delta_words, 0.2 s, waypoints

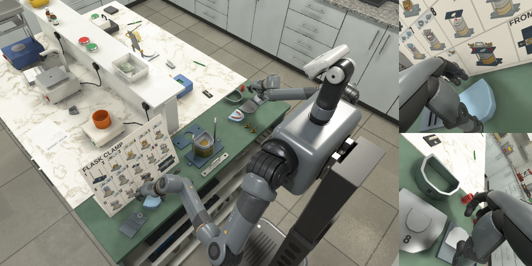R 335 1233 1293, 15 98 15, -58 -4 81, 30, tips 17 14 108, 27 78 109, 6 44 75, -13 40 67. L -213 1228 635, -1 100 0, 96 1 -30, 81, tips 16 3 124, 28 -95 125, 6 -95 125, -17 -95 121. Base. Camera 2180, 0 78 63, 100 0 0

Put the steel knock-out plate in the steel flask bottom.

R right 16 down 6 away 11 tipaway 0 open 1t500500500i500500501m500500500r500500500 L right 0t500499500i500500500m500499500r500500500 B500500499
